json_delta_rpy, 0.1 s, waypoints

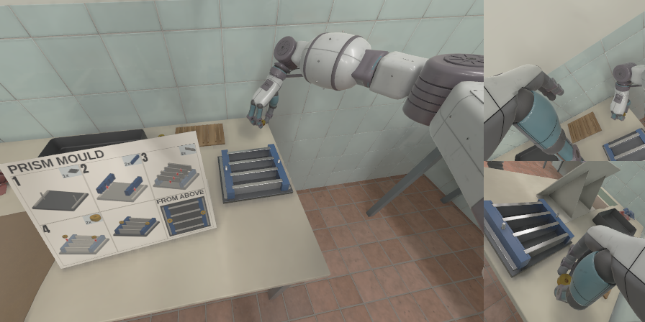R 800 -221 104, 0 0 -100, -44 90 0, 18, tips 22 37 153, 30 76 155, 5 76 154. L 665 -72 588, 0 0 -100, -100 0 0, 119, tips 22 14 152, 30 -130 154, 6 -130 154. Base. Head -11 49. Camera 203 -15 576, 65 -13 -75, -20 -98 0

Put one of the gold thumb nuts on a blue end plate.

{"right": {"position": {"x": -18.1, "y": -1.6, "z": 0.7}, "rotation": {"roll": -0.1, "pitch": 0.0, "yaw": 9.0}, "grip": 0.02, "thumb": {"thumb_x": 0.2, "thumb_y": 23.3, "thumb_z": -7.1}, "index": {"index_x": -1.0, "index_y": -16.1, "index_z": -5.6}, "middle": {"middle_x": 0.4, "middle_y": -8.2, "middle_z": -3.3}}, "left": {"position": {"x": 0.4, "y": 0.0, "z": 0.2}, "rotation": {"roll": 0.0, "pitch": 0.2, "yaw": 0.0}}, "base": {"forward": -0.5, "left": 0.1, "turn_left": 0.0}, "head": {"pan": 0.0, "tilt": 0.1}}
